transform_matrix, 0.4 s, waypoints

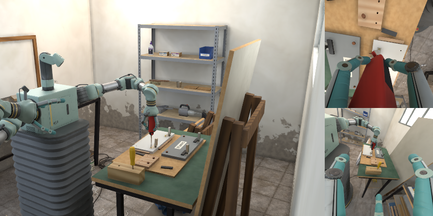R 374 -301 462, 19 94 -29, 95 -25 -17, 142, tips 0 -82 147, 71 41 147, -71 41 147. L 439 413 173, 1 0 -100, -75 -67 0, 39, tips 0 24 145, 27 -15 146, -25 -15 146. Base. Camera 1343 -1160 859, -44 85 -29, 88 47 1
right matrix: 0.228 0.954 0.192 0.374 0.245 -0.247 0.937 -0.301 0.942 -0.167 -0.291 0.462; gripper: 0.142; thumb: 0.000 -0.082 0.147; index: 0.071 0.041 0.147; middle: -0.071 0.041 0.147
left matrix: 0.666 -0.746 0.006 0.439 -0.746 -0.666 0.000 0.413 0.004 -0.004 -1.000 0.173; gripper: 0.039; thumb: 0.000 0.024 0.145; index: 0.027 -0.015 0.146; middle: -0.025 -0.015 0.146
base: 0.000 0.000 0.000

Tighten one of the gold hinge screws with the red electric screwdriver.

right matrix: 0.228 0.954 0.192 0.374 0.248 -0.248 0.937 -0.301 0.942 -0.166 -0.293 0.462
left matrix: 0.666 -0.746 0.000 0.439 -0.746 -0.666 -0.001 0.414 0.001 0.001 -1.000 0.167; gripper: 0.024; thumb: 0.000 0.002 0.135; index: -0.005 0.002 0.128; middle: 0.007 0.002 0.128
